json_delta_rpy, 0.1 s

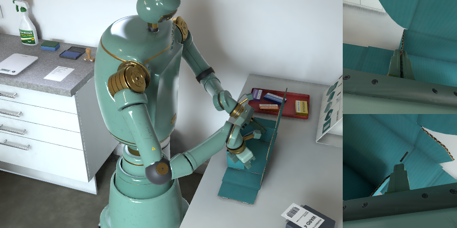R 488 -105 45, 31 34 -89, 74 -68 0, 0. L 507 117 63, 86 -2 -51, -4 -100 -1, 2. Base. Camera 666 -1429 1153, -29 78 -55, 94 33 -2

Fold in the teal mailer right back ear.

{"right": {"position": {"x": 2.6, "y": -14.3, "z": -2.0}, "rotation": {"roll": 4.3, "pitch": 4.8, "yaw": -4.2}}, "left": {"grip": 0.00}}
